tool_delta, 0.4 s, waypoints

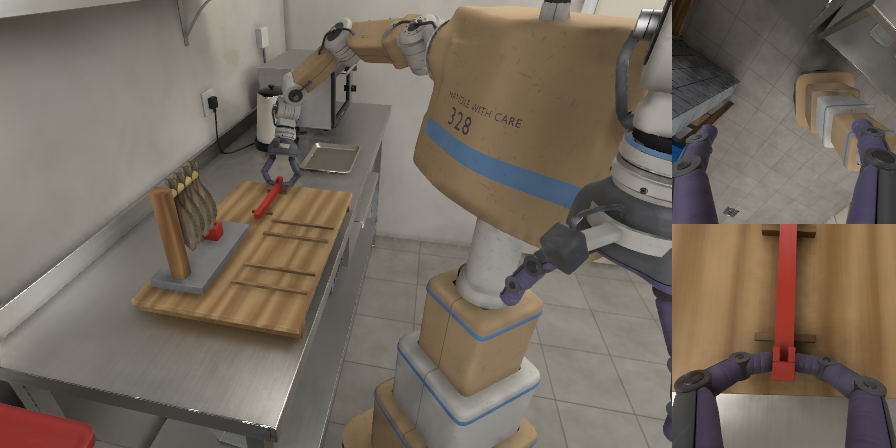R -169 578 1097, -11 87 -49, -98 0 22, 12, tips 0 -15 130, 0 13 131. L 202 263 222, 0 100 0, -45 0 89, 126, tips 0 75 146, 0 -74 147. Base. Camera 1531, 0 54 84, 100 -1 0

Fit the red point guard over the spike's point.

R621500416499500501488t500503499i500496498 L500500500500500500500 B500500500
